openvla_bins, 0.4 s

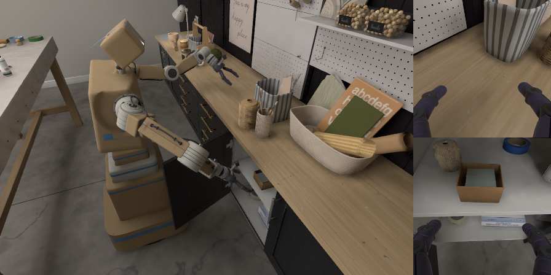R 195 230 1233, 74 38 56, 29 57 -77, 122, tips 0 -70 146, 0 69 147. L 164 -356 1428, 76 64 6, -41 56 -72, 107, tips 0 62 146, 0 -62 147. Camera 1428, -3 -80 -60

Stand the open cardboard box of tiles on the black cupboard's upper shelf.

120 131 125 128 128 128 246 128 128 128 128 128 128 128 128 128 128 128 128 217 128 128 128 128 128 128
